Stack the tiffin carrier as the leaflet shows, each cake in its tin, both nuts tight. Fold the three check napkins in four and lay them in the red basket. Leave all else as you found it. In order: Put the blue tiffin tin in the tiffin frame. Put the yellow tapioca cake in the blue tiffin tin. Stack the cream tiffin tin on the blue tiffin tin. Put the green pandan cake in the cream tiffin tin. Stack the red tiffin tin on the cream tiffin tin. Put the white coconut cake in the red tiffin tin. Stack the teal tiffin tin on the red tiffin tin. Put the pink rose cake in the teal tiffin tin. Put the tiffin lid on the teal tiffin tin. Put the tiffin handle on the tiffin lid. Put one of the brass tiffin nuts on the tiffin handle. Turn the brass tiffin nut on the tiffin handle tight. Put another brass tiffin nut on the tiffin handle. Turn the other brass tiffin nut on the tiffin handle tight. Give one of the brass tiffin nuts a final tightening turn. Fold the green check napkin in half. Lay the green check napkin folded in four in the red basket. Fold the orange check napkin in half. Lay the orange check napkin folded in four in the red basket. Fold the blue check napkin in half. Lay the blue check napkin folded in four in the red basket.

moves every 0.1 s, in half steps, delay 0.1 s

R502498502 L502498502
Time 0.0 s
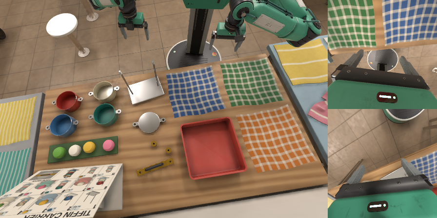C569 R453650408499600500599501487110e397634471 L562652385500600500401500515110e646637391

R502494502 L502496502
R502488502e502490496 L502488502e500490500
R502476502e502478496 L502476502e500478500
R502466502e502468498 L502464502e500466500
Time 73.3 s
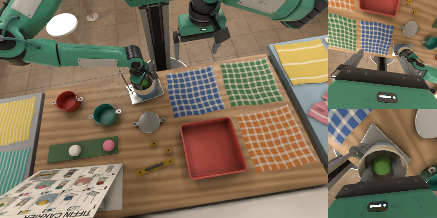C569 R460675351500600500463500407062e379581335 L518599334500600500401500486110e597584363

hold
hold
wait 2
R500484502
R500468502
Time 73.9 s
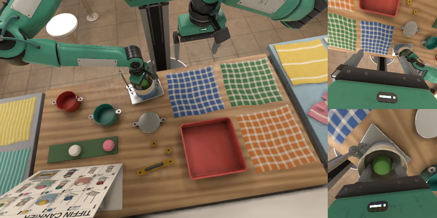C569 R460674351500600500463500407063e378580335 L518599334500600500401500486110e597584363

R502440502
R502418502
R500402502e488436500
R500398502
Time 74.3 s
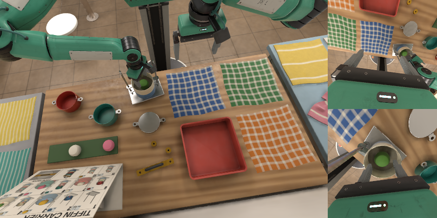C569 R460659351500600500463500407063e376571335 L518600334500600500401500486110e597584362

R500398502
R500396502
R494398500e480436512
R484402498500500500497
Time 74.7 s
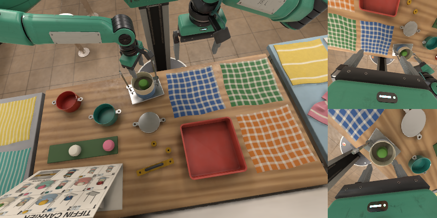C569 R459638351500600500464500407063e372558337 L518599334500600500401500486110e597584362

R460418491
R434440483500498500497
R414464475500496500500
R404484473500492500497
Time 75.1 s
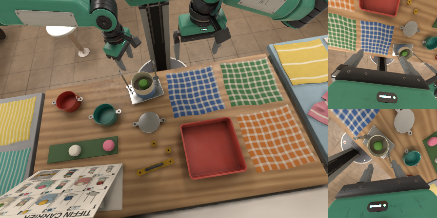C569 R447625348500600499465499406057e356552347 L518600334500600500401500486110e597584363

R402498473500490502500e409508579
R404500473500490502497
R404498471500488502500
R404498473500486502500
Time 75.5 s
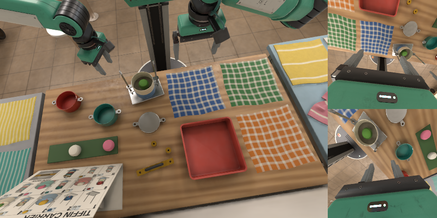C569 R427624342500600500472500404051e339555365 L518599334500600500401500486110e597584363

R402500473500484502500
R404500473500486500494
R404498473500486500500
R402498473498486502500
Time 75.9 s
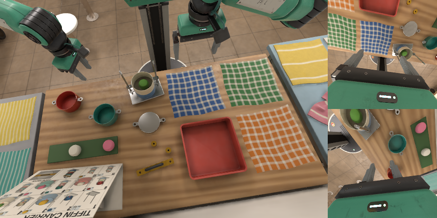C569 R407625336501600500483500402045e327560383 L517599334500600500401500486110e597584363

R404498473498484502500
R406498473500486502495
R404498471500486502500
R402498471500486502497
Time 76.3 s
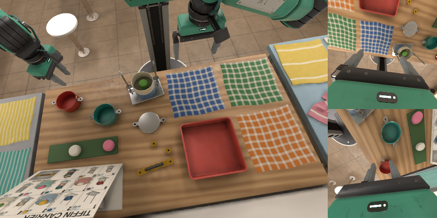C569 R386625330500600500493500400040e322564396 L517599334500600500401501486110e597584363

R402498473498484500500
R406500475498484500497
R408512475500486502500
R414528475500488502497
